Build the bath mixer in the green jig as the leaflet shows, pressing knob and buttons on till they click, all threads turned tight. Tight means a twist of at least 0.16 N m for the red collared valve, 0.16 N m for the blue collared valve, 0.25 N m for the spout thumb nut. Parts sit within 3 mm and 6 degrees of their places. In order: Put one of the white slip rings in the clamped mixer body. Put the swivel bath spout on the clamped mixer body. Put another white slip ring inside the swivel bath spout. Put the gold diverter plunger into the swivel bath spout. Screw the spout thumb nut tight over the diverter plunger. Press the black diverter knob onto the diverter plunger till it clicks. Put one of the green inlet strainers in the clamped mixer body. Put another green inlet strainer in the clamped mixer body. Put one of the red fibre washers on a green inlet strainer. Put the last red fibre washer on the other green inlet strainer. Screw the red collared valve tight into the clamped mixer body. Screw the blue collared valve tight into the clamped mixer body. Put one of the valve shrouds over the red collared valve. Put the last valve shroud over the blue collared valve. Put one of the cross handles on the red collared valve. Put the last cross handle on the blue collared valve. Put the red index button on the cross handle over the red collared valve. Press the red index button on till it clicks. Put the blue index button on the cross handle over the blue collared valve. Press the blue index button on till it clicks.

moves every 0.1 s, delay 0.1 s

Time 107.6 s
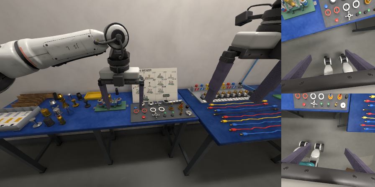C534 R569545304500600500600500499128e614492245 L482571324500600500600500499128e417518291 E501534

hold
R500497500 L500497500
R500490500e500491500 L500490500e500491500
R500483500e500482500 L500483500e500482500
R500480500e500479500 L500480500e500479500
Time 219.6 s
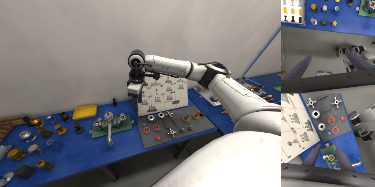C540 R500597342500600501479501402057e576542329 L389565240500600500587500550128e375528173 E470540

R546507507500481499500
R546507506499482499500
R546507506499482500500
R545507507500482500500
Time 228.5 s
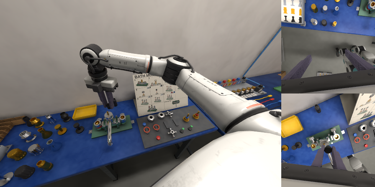C540 R452593330500600499597500474026e525538323 L387567234500600500587500550128e373530167 E470540

R494514499
R499511499
R501506500
hold
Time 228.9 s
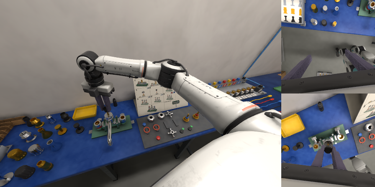C540 R452597335500600500597500474026e527539328 L389565240500600500587500550128e375528173 E470540

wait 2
R500500500
hold
R500502500
R500504500
R500506500
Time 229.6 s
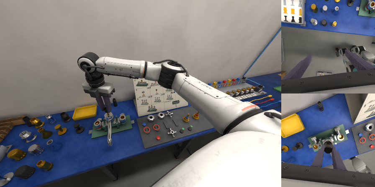C540 R452598335500600500597500474026e527539328 L389565240500600500587500550128e375528173 E470540

R500506501
R500505500
R500505500
R500505500
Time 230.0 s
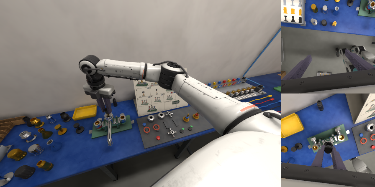C540 R452600336500600500597500474026e527540328 L389565240500600500587500550128e375528173 E470540

R500506500
R500508500
R500510500
R500512500
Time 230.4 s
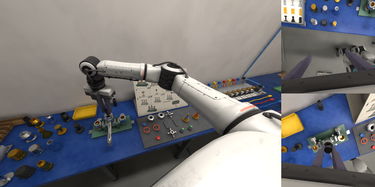C540 R452601336500600500597500474026e526541329 L389565240500600500587500550128e375528173 E470540

R500514500
R500515500
hold
R500514500
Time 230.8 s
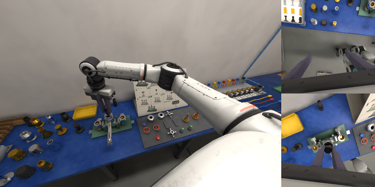C540 R452601336500600500597501474026e526541329 L389565240500600500587500550128e374528173 E470540

R500512500
R500509500
R500507500
R500504500
R500502500
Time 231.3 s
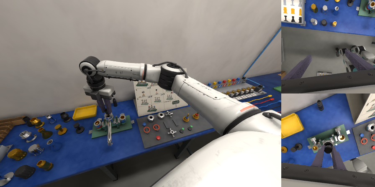C540 R452601336500600500597500474026e526541329 L389565240500600500587500550128e375528173 E470540

R500501500
hold
R500500499
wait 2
R500500500500499500512
hold
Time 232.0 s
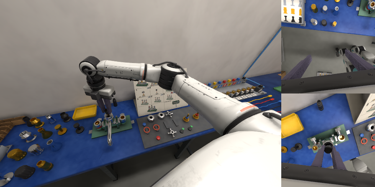C540 R452601336500600500597500475026e527540328 L389565240500600500587500550128e375528173 E470540

hold
hold
hold
hold
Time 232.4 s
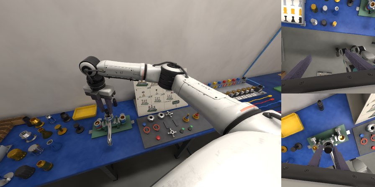C540 R452601336500600500597500475038e527540328 L389565240500600500587500550128e375528173 E470540

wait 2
R500491500
R501481499
R506476499
R513478499
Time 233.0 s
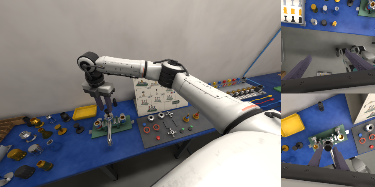C540 R453594335500600500597500475038e528537329 L389565240500600500587500550128e375528173 E470540

R525485499
R535492498500498500500
R544500496500496499500
R550506495499494499500
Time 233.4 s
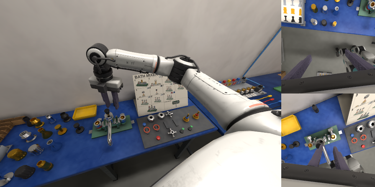C540 R468590334500600501598501478038e542536332 L389565240500600500587500550128e375528173 E470540

R552510496499493499500
R552512496499493499500
R552513495499493500500
R552513495500493500500
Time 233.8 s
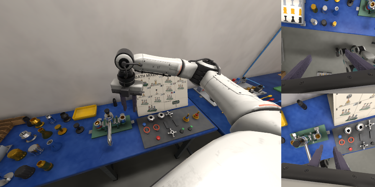C540 R491595332499600500599501489038e565540332 L389565240500600500587500550128e375528173 E470540

R551513496500493499500
R551513496499493499500
R552513496499494499500
R552512496500494499500
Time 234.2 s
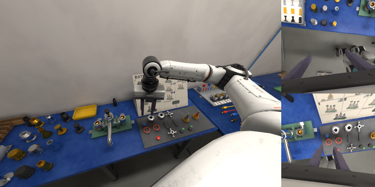C540 R514600330499600500600501499038e589541324 L389565240500600500587500550128e375528173 E470540

R551512496500493499500
R551512496499493499500
R551512496499493499500
R551513495500493500500
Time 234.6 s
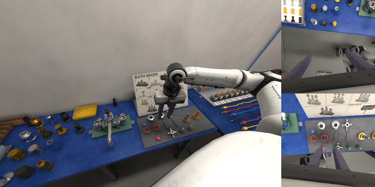C540 R536606328500600500600500510038e609539309 L389565240500600500587500550128e375528173 E470540

R549514495500494500500
R547515496500495499500
R541516497500497499500
R534517498500498500500
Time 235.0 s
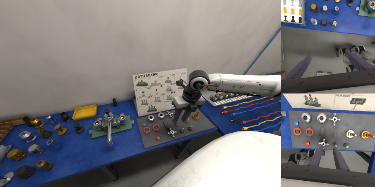C540 R557612326500600500599500517038e622532291 L389565240500600500587500550128e375528173 E470540

R523518498
R513519499
R506516500
R502511500
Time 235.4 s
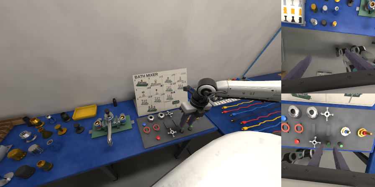C540 R564620326500600500598500518038e624530287 L389565240500600500587500550128e375528173 E470540

R500505500
hold
hold
hold
R499507500
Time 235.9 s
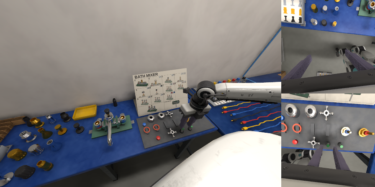C540 R564621326500600500598500518038e624530287 L389565240500600500587500550128e375528173 E470540

R499514500
R500517500
R500516500
R500513500
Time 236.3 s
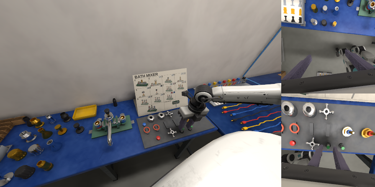C540 R564628325500600500598500518038e623531290 L389565240500600500587500550128e375528173 E470540

R500508501
R500504500
hold
hold
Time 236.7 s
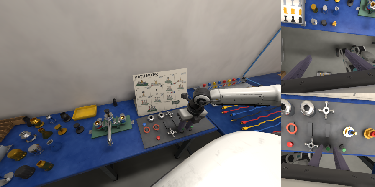C540 R564630326500600500598500518038e623532290 L389565240500600500587500550128e375528173 E470540

hold
R500500500500500500473
hold
hold
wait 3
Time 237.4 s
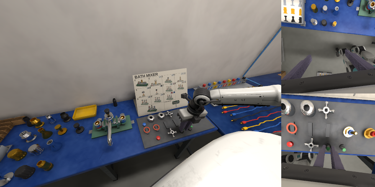C540 R564630326500600500598500518013e623532290 L389565240500600500587500550128e375528173 E470540

hold
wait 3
R499491500
R497481500
R489477501
